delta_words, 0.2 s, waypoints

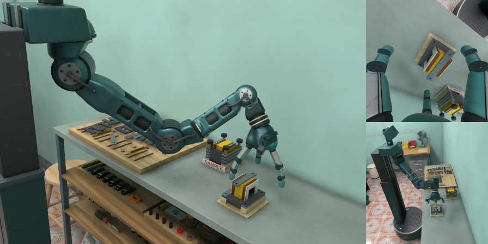R 258 532 964, 0 100 0, -73 0 69, 148, tips 0 -85 153, 73 42 152, -73 42 152. Base. Camera 665, 2 36 93, 100 -5 0

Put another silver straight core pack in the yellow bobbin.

R down 3t500500500i500500500m500500500 B500500500
